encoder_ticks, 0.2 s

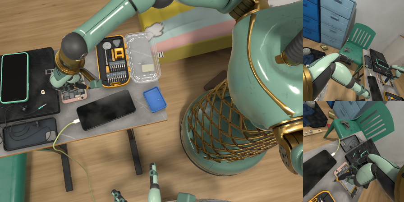R joints 115 7 45 48 -58 -62 22, 534 -123 103, -24 -15 -96, 96 10 -26, 13, tips 13 26 104, 20 52 105, 5 52 105. L joints 170 22 -14 120 -109 30 150, 425 166 212, 19 -87 -45, -88 -35 32, 81, tips 13 10 103, 18 -89 104, 3 -89 105. Torso joints 419. Camera 398 200 853, -7 -29 -95, -97 22 0
3361,2129,2555,2597,1388,1345,2303,13,13,26,104,20,52,105,5,52,105,3985,2295,1885,3411,805,2392,3753,81,13,10,103,18,-89,104,3,-89,105,419

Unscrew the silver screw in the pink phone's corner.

3360,2128,2548,2589,1392,1341,2324,14,13,26,104,20,52,105,5,52,105,3985,2295,1885,3411,805,2392,3753,81,13,10,103,18,-89,104,3,-89,105,419
